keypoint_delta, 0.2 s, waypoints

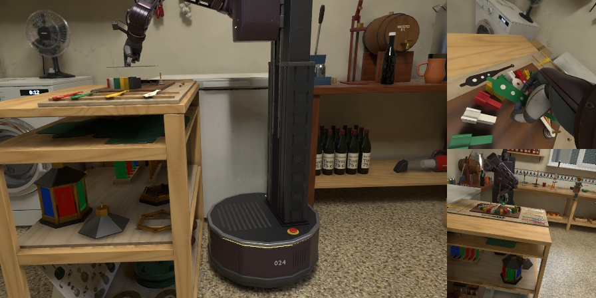R -364 23 1253, -19 98 -8, -39 0 92, 13, tips 14 20 90, 15 55 91, 5 37 58, -8 35 51, -18 34 47. Base. Camera 944, -1 27 96, 100 2 0

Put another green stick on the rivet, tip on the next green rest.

R506504521488499513504499508t500501500i500498499m500500500r500500501l500500500 B500500500
